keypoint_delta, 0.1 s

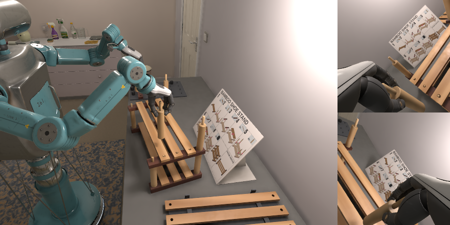R -29 407 615, 0 100 0, 83 0 56, 19, tips 15 29 124, 22 63 125, 4 63 125. L -179 406 1024, 0 100 0, -99 0 -10, 17, tips 16 -30 124, 21 -65 125, 4 -60 125. Base. Camera 767, 0 55 83, 100 0 0

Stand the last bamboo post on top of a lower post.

R500500501513500507488500490t502517495i499489497m500495498 L500500500515500502486500499t502484496i499511497m501505498 B483469500
